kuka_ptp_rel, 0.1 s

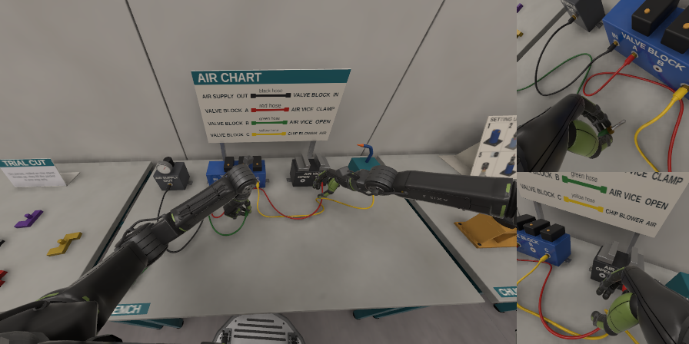R joints 98 56 -124 101 -114 20 -114, 530 -205 119, -3 42 -91, 100 8 1, 28, tips 15 25 124, 24 68 125, 7 68 125, -10 40 66, -22 39 59. L joints 44 17 -54 100 33 -115 138, 459 69 72, 5 -44 -90, -15 -89 43, 8, tips 15 -34 124, 23 -58 126, 5 -58 125, -10 -43 56, -22 -42 51. Torso joints 456. Base. Camera 105 3 628, 71 4 -70, 5 -100 0

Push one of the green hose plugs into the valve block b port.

R: PTP_REL {A1 -0.12, A2 -0.02, A3 0.03, A4 -0.04, A5 -0.14, A6 -0.05, A7 0.09}
R: GRIP(27.4)
L: PTP_REL {A1 1.73, A2 0.17, A3 -0.74, A4 -3.68, A5 2.87, A6 0.54, A7 2.35}
L: GRIP(0.0)
